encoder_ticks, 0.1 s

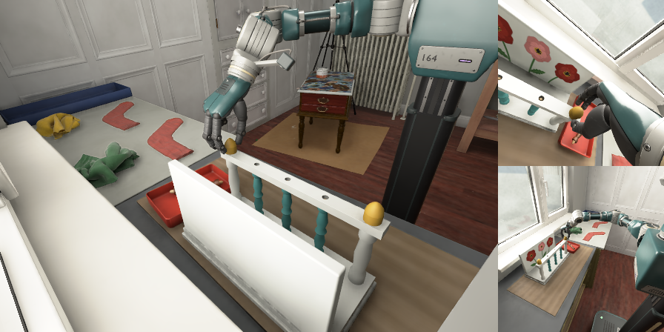R joints 83 59 -82 100 58 -69 52, 612 -262 207, -1 -1 -100, 99 -13 -1, 30, tips 16 24 124, 24 70 126, 6 68 125, -10 41 59, -22 40 53. Torso joints 715. Base. Camera 952 134 484, -59 -59 -55, -68 73 -5
2987,2724,1117,3185,2704,1262,2645,30,16,24,124,24,70,126,6,68,125,-10,41,59,-22,40,53,715,0,0,2048

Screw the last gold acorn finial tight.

3027,2759,1081,3134,2910,1405,2279,30,15,24,124,24,69,126,6,69,125,-10,39,61,-21,38,56,706,0,0,2048
